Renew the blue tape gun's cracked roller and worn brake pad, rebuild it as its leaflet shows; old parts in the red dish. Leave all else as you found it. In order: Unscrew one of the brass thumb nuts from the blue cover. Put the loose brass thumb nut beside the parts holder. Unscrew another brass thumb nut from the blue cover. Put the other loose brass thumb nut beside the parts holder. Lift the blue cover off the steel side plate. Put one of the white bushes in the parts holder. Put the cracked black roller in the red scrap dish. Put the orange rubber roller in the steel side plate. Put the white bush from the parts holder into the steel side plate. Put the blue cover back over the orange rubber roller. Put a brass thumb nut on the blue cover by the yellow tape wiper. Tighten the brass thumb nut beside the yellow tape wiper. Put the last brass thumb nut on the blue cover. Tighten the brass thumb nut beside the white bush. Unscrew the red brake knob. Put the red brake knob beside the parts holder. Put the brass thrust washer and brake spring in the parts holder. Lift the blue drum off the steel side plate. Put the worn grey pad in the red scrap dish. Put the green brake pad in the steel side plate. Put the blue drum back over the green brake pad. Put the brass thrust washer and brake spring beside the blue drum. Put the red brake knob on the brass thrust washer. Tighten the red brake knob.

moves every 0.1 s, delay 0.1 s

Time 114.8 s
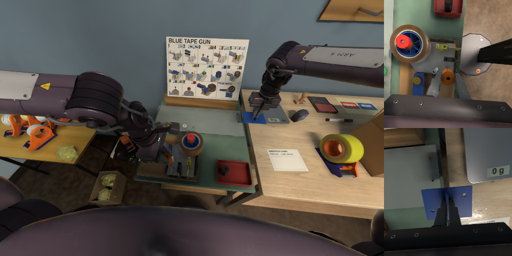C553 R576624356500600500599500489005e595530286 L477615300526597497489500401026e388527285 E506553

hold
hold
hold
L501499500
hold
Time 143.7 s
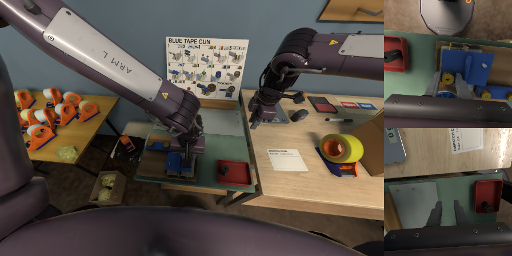C553 R561610333500600500489500401025e603522274 L495628306500600500400500505030e443504296 E506553

L499500499500442500500
L499500499501441500500e492511509
L499499499501441500500
L500499499500442500500
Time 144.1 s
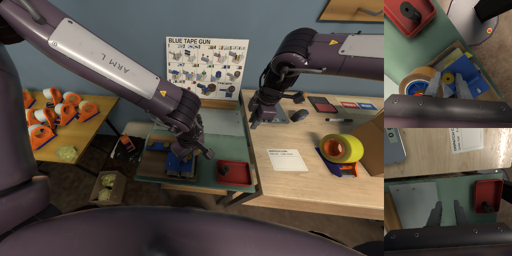C553 R561610333500600500489500401025e603522274 L495628306500600500431500428030e438509300 E506553

L500500499500442500500e492513510
L499500499500441500500
L499499499500442500500e493512507
L499500499500442500500
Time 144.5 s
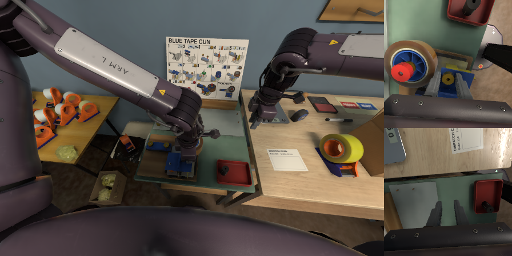C553 R561610333500600500489500401025e603522274 L495628306500600500513500401030e435515304 E506553

L499500499500441500500
L499499499500441500500e495511506
L499499499500442500500
L499500499500442500500
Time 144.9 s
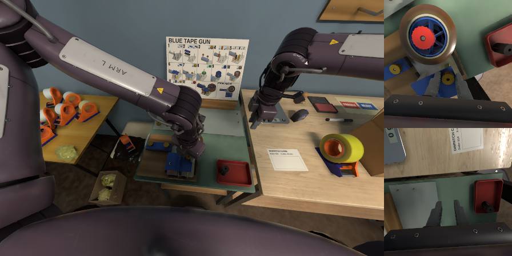C553 R561610333500600500489500401025e603522274 L495628306500600500586500449030e431520307 E506553

L499500499500441500500e496511505
L499500499500442501500
L500499499500442501500
L500499499500441500500
